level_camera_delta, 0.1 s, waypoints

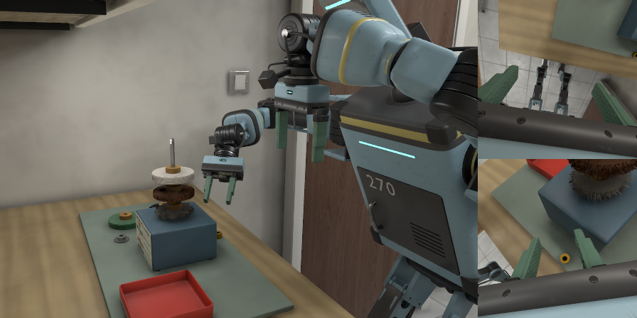R -54 381 1053, -14 65 -75, -98 -1 18, 49. L 114 181 780, 0 100 0, -44 0 90, 110. Base. Camera 507, 0 25 97, 100 -1 0

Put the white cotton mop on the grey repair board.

R480410480499532499500 L500501500 B500500500
